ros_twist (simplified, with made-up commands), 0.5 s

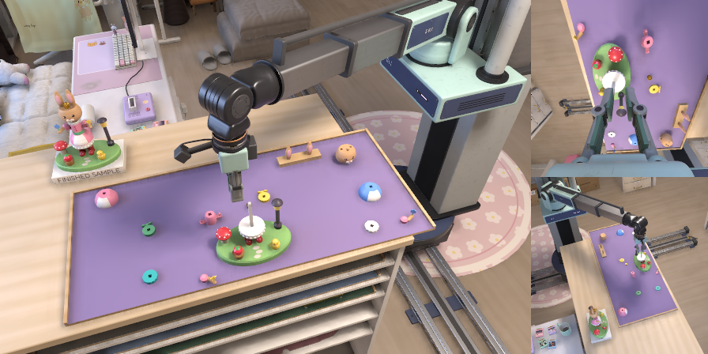R 788 433 1015, 2 0 -100, -6 -100 0, 18. Base. Camera 879 1042 1669, -17 -68 -71, -96 29 -4

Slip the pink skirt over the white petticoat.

twist: {linear: {x: 0.191, y: -0.146, z: -0.021}, angular: {x: -0.04, y: -0.09, z: -0.30}}
gripper: {position: 0.060}
cmd_vel: {linear: {x: 0.000, y: 0.000}, angular: {z: 0.000}}
